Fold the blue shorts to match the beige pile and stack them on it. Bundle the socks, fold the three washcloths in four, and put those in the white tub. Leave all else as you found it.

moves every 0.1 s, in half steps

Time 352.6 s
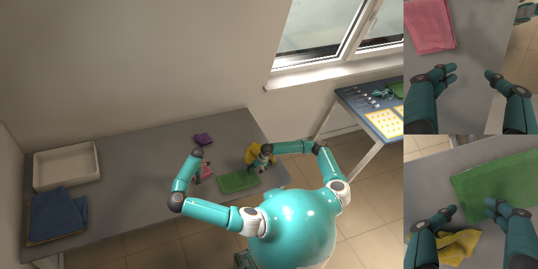C549 R611877500492600498402491483050t500465645i512533646m488533646e690809500 L514855471500600500534500406051t500534645i512467647m488466647e493794399

R503508499498472504500 L445496481
R501508498500478504500e506496501 L457496484
R501506498500484504500 L467498489
R500502500499492502500 L483498494
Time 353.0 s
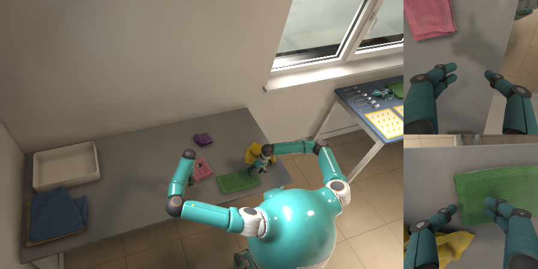C549 R611879500489599496407489466050t500465645i512533646m488533646e691809500 L504854467500600500534500406051t500534645i512467647m488466647e492792394

R500500500500498500500 L495500497
L498500499
hold
L500500500
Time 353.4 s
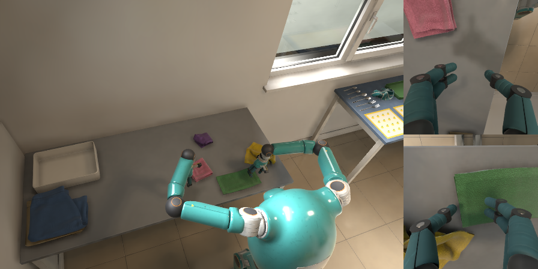C549 R611879500489599496407489465050t500465645i512533646m488533646e691809500 L503854467500600500534500406051t500534645i512467647m488466647e492792393

R500504500
R500508500
R502510501
R501512503
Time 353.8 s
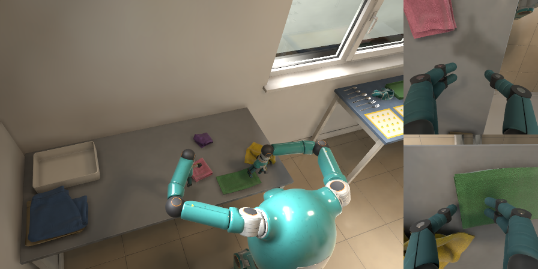C549 R611880500489599496407489465050t500465645i512533646m488533646e691809500 L503854467500600500534500406051t500534645i512467647m488466647e492792393

R501514503
R500516500
R500516500
R500518500
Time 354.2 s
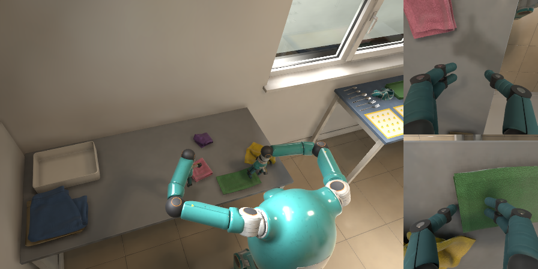C549 R611884500489599496407489465050t500465645i512533646m488533646e691811499 L503854467500600500534500406051t500534645i512467647m488466647e492792393

R500516500
R502514501
R501510503
R500508500
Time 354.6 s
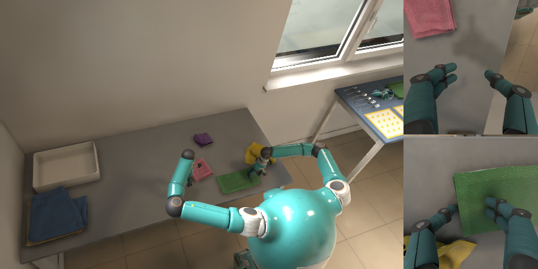C549 R611886500489599496407489465051t500465645i512533646m488533646e691813499 L503854467500600500534500406051t500534645i512467647m488466647e492792393

R500504500
hold
Ri500499500
hold
Rt500504500i500496500m500496500
R496502498499500502500t500505500i500495500
R493502497498500504500i500495500m500495500
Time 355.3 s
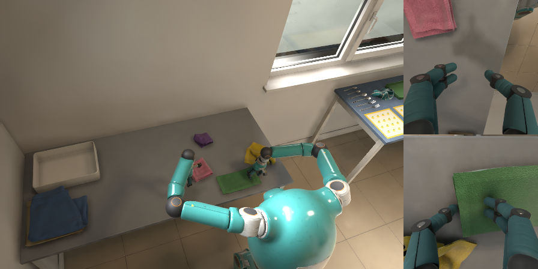C549 R611887500489599496407488465046t500468645i512531647m488531646e691813499 L503854467500600500534500406051t500534645i512467647m488466647e492792393

R493502497497500505500t500505500i500495500m500495500
R493504497497500505500t500505500i500495500m500495500
R491504496497500505500i500495500m500496500
R491504496497500505500t500505500i500495500m500496500
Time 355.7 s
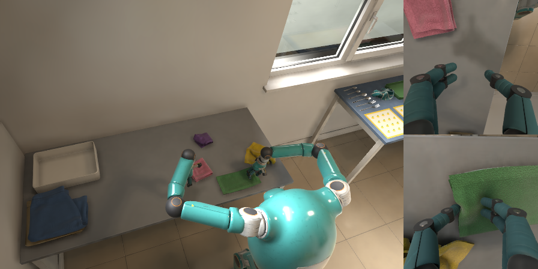C549 R610887500486599495407485466037t500472645i512526647m488526646e691814499 L503854467500600500534500406051t500534645i512467647m488466647e492792393

R493504497497500505500i500495500m500496500
R495504497497498505500t500505500i500495500m500496500
R493504497497498505500t500504500i500495500m500496500
R493504497497500505500t500504500i500495500m500496500
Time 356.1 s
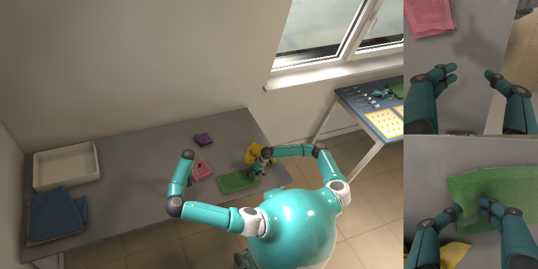C549 R608886499483598494408482465027t500476645i512520647m488521646e692814498 L503854467500600500534500406051t500534645i512467647m488466647e492792393

R495504497497500505500t500504500i500495500m500496500
R495504497497500505500t500504500i500495500m500496500
R495506497497500505500t500504500i500495500m500496500
R495506497497500505500t500504501i500495500m500496501
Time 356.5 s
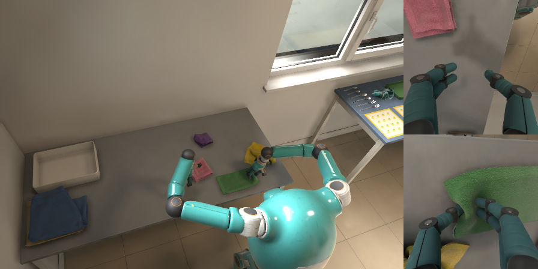C549 R607886499480598492409478466019t500480645i512515647m488517646e693815498 L503854467500600500534500406051t500534645i512467647m488466647e492792393

R497504496497500505500t500504501i500495500m500496501
R497506496497500505500t500504500i500495500m500496500
R497506496497500505500t500505500i500494500m500495500
R497506496497500505500t500505500i500494500m500494500
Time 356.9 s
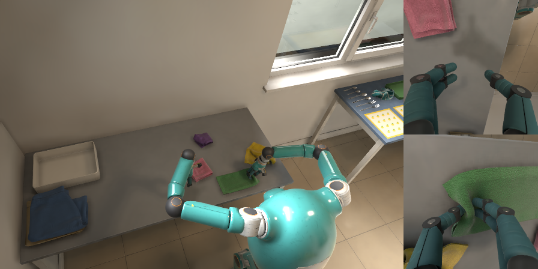C549 R606886499476597491410474466009t500485645i512510647m488512647e694816498 L503854467500600500534500406051t500534645i512467647m488466647e492792393

Rt500505500i500494499
R498506499499500502500t500505500i500493499m500494500
Rt500501499i500492499m500493499
Ri500495499m500492499
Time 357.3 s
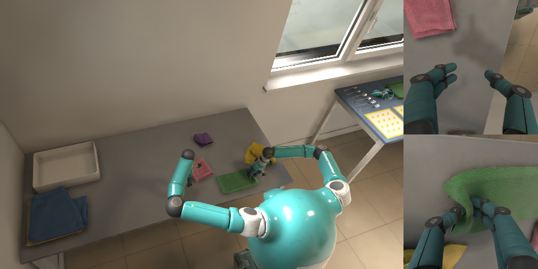C549 R606886498474596491410472466005t500486646i512507648m488508648e695816498 L503854467500600500534500406051t500534645i512467647m488466647e492792393

Rt500501499i500498498m500492498
Rt500510497i500491496m500493497
Rt500521491i500483492m500485492
Rt500530484i500475487m500477487
Rt500530482i500474486m500476486
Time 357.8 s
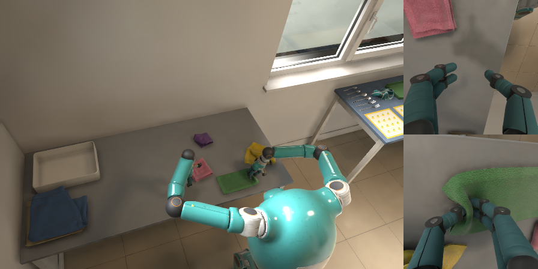C549 R606886498474596491410472466000t500488645i512505647m488506647e695817498 L503854467500600500534500406051t500534645i512467647m488466647e492792393

R503506499
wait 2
R501498498500500496500
R499490497502500492500
R495482497504500491500
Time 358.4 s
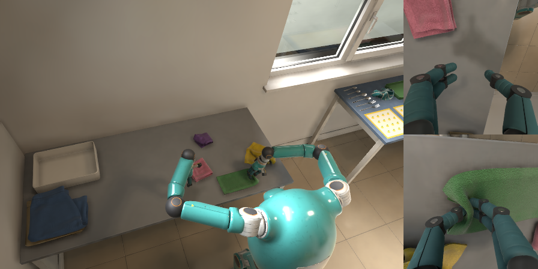C549 R606885498477597491409475466000t500489645i512505647m488505647e693816498 L503854467500600500534500406051t500534645i512467647m488466647e492792393

R490474498505500489500
R485468495505500485500
R481466493506500483500i500476486
R476470491506500483500
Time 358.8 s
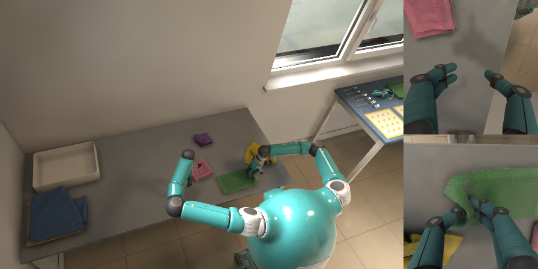C549 R603879497486599495407486465000t500489645i512504647m488505646e685811500 L503854467500600500534500406051t500534645i512467647m488466647e492792393

R473474492506500483500
R471476491508500484500
R467476489508500484500
R467480487505500485500
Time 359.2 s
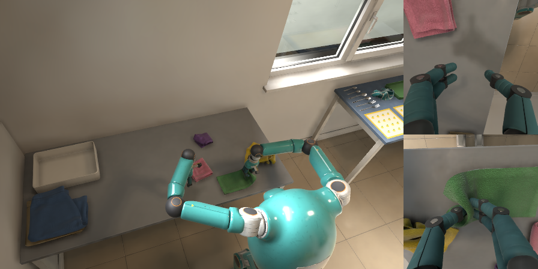C549 R597874495499600500406499465000t500489645i512504647m488504646e672806499 L503854467500600500534500406051t500534645i512467647m488466647e492792393

R467482487505500485500
R467484489507500485500
R466484488506500487500
R464488488504500486500e437482479
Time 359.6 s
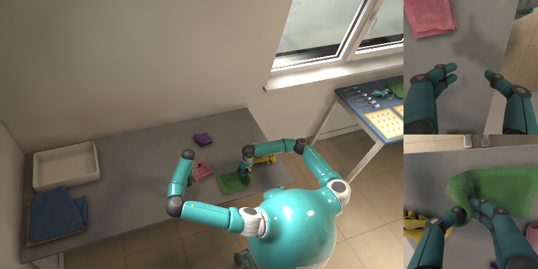C549 R590870492510599504407510465000t500489645i512504647m488504646e659803497 L503854467500600500534500406051t500534645i512467647m488466647e492792393

R464492488505500485500
R462498487507500485500
R463504485507500485500
R465508486507500485500
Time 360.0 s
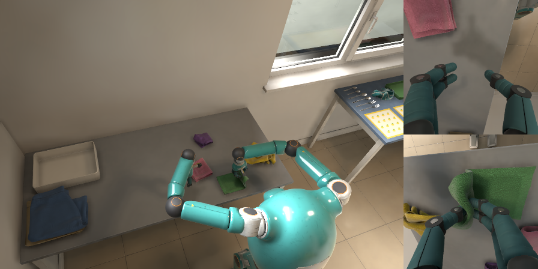C549 R583869489521597508409522466000t500489645i512504647m488504646e644801490 L503854467500600500534500406051t500534645i512467647m488466647e492792393

R466512488507500485500
R466516488507500485500
R466516488506500487500
R468520487506500487500
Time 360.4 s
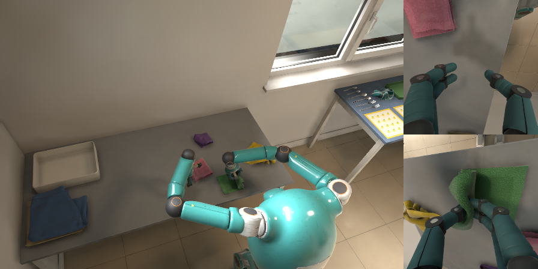C549 R575872487531594512412534467000t500489645i512504647m488504646e631803480 L503854467500600500534500406051t500534645i512467647m488466647e492792393

R470522488505500489500
R475522488504500491500
R479522493504498491500
R483520494503498493500
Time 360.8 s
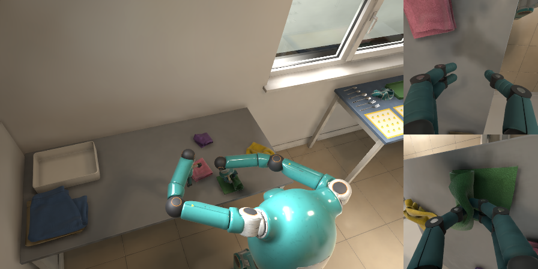C549 R570877484539591515415542468000t500489645i512504647m488504646e620807467 L503854467500600500534500406051t500534645i512467647m488466647e492792393

R489514495503500495500
R495508497
hold
hold
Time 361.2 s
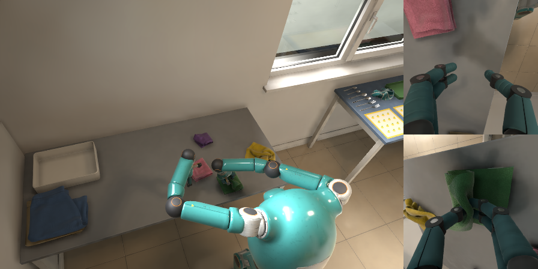C549 R569879484541590515416544468000t500489645i512504646m488504646e616809461 L503854467500600500534500406051t500534645i512467647m488466647e492792393

hold
R496500500499500502500
R492502498498500504500
R491502496497500505500
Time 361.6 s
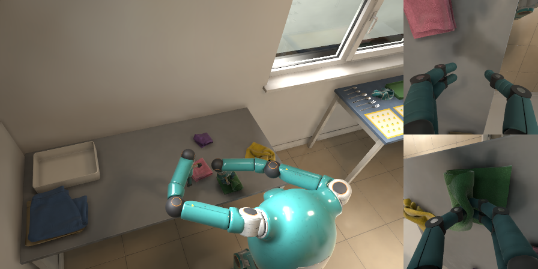C549 R568880484540590515415543468000t500489645i512504647m488504646e616809460 L503854467500600500534500406051t500534645i512467647m488466647e492792393

R493502497
R496500498499500502500
hold
hold
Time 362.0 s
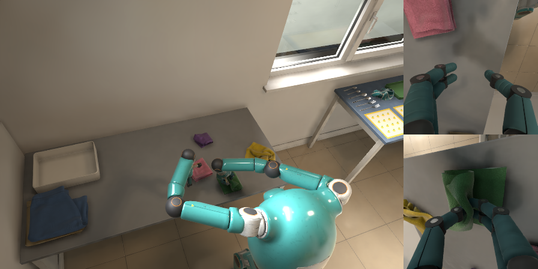C549 R567880483538591514415541468000t500489645i512504647m488504646e616809461 L503854467500600500534500406051t500534645i512467647m488466647e492792393

hold
hold
R497500501498500508500t500525485i500480489m500482490
R498500499496500514500t500509494i500497496m500498497
R498500499492500516500t500487500i500520500m500520501
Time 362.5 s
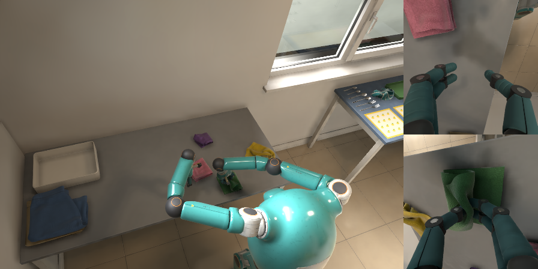C549 R566880483534593513413536467000t500488645i512504646m488504646e619808466 L503854467500600500534500406051t500534645i512467647m488466647e492792393

R496500498492500516500t500478501i500528500m500523501
R496498498494500517500t500475502i500528501m500528501
R497498496494500517500t500486501i500516500m500516500e529490538
R498500499493500515500t500496500i500506500m500508500
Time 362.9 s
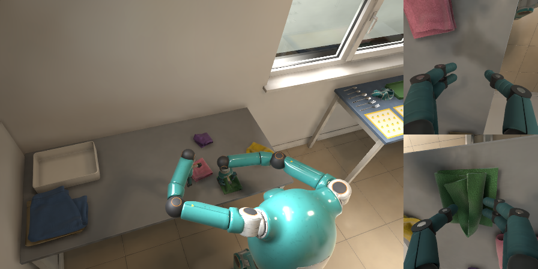C549 R565879482521597509409523466049t500466646i512532647m488531647e626807475 L503854467500600500534500406051t500534645i512467647m488466647e492792393

R496498498493500515500
R496500498492500516500
R496500498494500517500
R496500498494500517500
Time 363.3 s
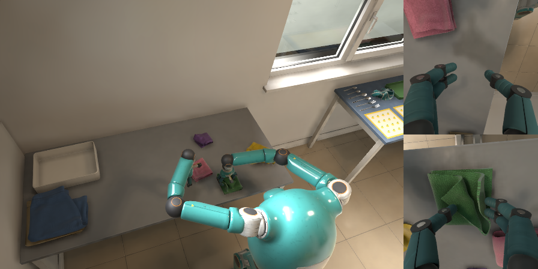C549 R564879482510599504407511465050t500466646i512533647m488533647e632807481 L503854467500600500534500406051t500534645i512467647m488466647e492792393

R496498498492500516500
R498498499492500516500
R496500498492500516500
R496500498495500515500
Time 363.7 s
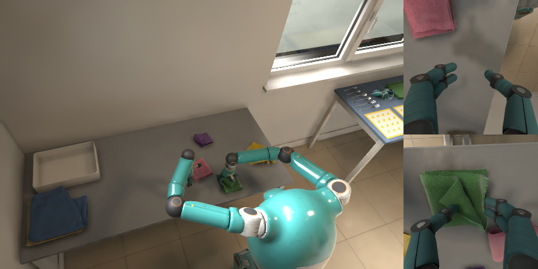C549 R563879482497600499406497465050t500466646i512533647m488533647e639809485 L503854467500600500534500406051t500534645i512467647m488466647e492792393

R496500498495500515500
hold
R500500500
hold
